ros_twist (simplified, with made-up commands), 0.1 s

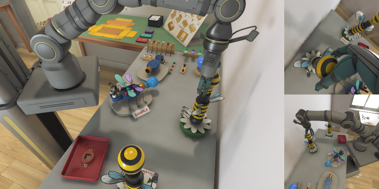R 561 -200 261, 32 34 -88, -60 -64 -47, 77, tips 13 -6 105, 20 84 106, 5 84 105. Base. Camera 286 -567 594, 11 71 -70, 99 -16 -2

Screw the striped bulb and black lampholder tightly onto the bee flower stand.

twist: {linear: {x: 0.000, y: 0.002, z: 0.034}, angular: {x: 0.00, y: 0.01, z: 0.09}}
gripper: {position: 0.077}
thumb: {thumb_x: 0.000, thumb_y: 0.000, thumb_z: 0.000}
index: {index_x: 0.000, index_y: 0.000, index_z: 0.000}
middle: {middle_x: 0.000, middle_y: 0.000, middle_z: 0.000}
cmd_vel: {linear: {x: 0.000, y: 0.000}, angular: {z: 0.00}}
